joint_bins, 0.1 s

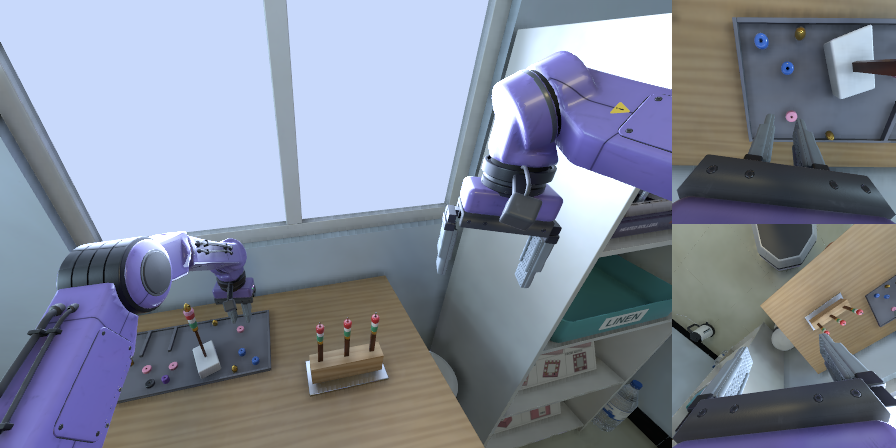R joints 140 24 69 80 90 125 -172, 478 -100 449, 0 0 -100, 0 100 0, 94. L joints 116 19 -2 63 9 -61 20, 600 412 73, -1 -1 -100, -30 96 -1, 28. Torso joints 719. Base. Camera 138 22 699, 83 21 -51, 24 -97 0

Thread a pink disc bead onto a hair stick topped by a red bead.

128 128 128 128 128 128 128 255 126 128 128 126 128 129 127 76 128 128 128 128
